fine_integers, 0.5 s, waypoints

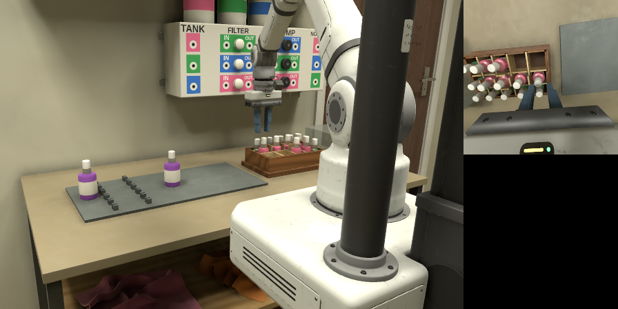R 626 -193 137, -1 -1 -100, 1 100 -1, 25. Base. Camera -368 515 382, 83 -50 -26, -51 -86 2
62584,-19297,13650,-162,-31341,155,2478,0,0,0

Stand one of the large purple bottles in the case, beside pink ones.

61793,-8773,16323,-150,-31324,152,3178,-5,0,-4
